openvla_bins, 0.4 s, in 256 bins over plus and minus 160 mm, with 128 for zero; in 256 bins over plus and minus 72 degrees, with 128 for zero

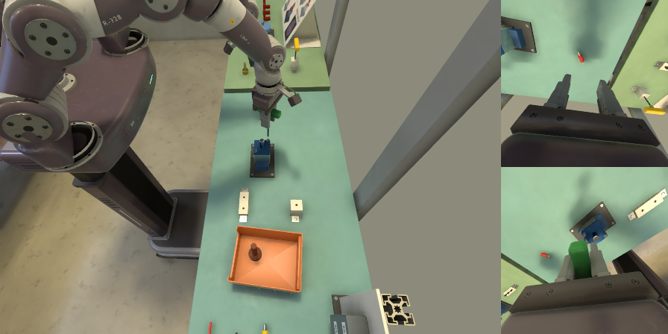R 55 -146 744, 5 53 84, -52 74 -43, 24. L 43 -335 860, 24 49 83, 4 -86 50, 50. Base. Camera 1602, -6 -53 -85

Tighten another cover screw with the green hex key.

128 131 133 127 114 106 0 128 128 128 128 128 128 136 128 128 128
